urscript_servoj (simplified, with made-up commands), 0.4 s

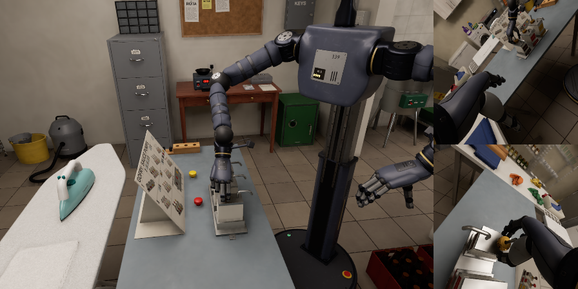R joints 59 34 -92 84 53 -33 19, 554 -90 152, -1 -1 -100, 72 70 -1, 39, tips 15 20 124, 24 73 125, 7 74 125, -10 40 66, -22 39 59. L joints 74 91 -91 109 113 -46 -51, 420 380 327, 0 0 -100, -57 82 0, 96, tips 15 12 123, 21 -106 124, 4 -106 125, -13 -107 122, -28 -104 102. Torso joints 935. Base. Camera 1128 551 807, -57 -68 -46, -76 65 -2
right: servoj([1.0319, 0.6021, -1.6137, 1.4727, 0.9255, -0.5802, 0.3338])
right: rq_move(152)
right: set_thumb([0.015, 0.020, 0.124])
right: set_index([0.024, 0.073, 0.125])
right: set_middle([0.007, 0.074, 0.125])
right: set_ring([-0.010, 0.040, 0.066])
right: set_little([-0.022, 0.039, 0.059])
left: servoj([1.2861, 1.5821, -1.5862, 1.9084, 1.9808, -0.8046, -0.8879])
left: rq_move(0)
left: set_thumb([0.015, 0.012, 0.123])
left: set_index([0.021, -0.106, 0.124])
left: set_middle([0.004, -0.106, 0.125])
left: set_ring([-0.013, -0.107, 0.122])
left: set_little([-0.028, -0.104, 0.102])
set_torso([0.935])
set_base([0.000, 0.000, 0.0000])

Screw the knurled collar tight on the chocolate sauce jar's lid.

right: servoj([1.1133, 0.5765, -1.6953, 1.3408, 1.5411, -0.5210, -0.4529])
right: rq_move(150)
right: set_thumb([0.016, 0.020, 0.124])
right: set_middle([0.006, 0.074, 0.125])
right: set_ring([-0.010, 0.040, 0.065])
right: set_little([-0.021, 0.039, 0.059])
left: servoj([1.2859, 1.5831, -1.5861, 1.9100, 1.9801, -0.8045, -0.8870])
